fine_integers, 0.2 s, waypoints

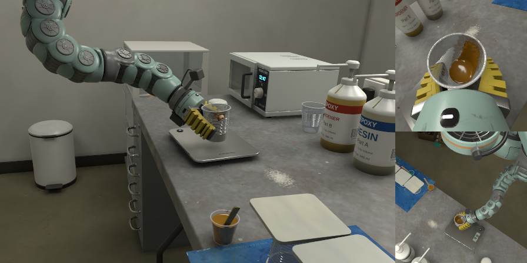R 338 -328 831, 6 -86 -51, -100 -5 -4, 52. Camera -398 -669 1109, 83 44 -34, 48 -88 4
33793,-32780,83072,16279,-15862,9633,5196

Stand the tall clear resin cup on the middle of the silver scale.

36295,-31057,82372,16638,-15379,9552,5008
